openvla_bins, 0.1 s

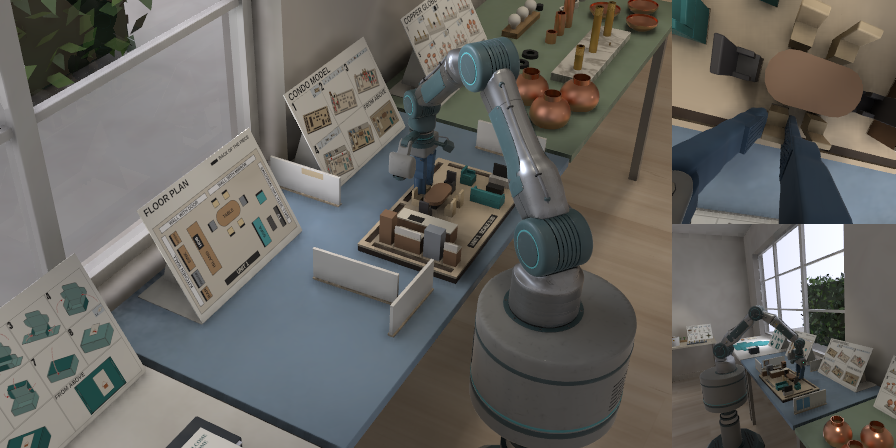R 226 -96 2560, 3 86 52, -50 46 -73, 22. Base. Camera 1463, -1 -81 -58

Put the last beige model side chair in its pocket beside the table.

128 130 128 132 127 130 46 128 128 128
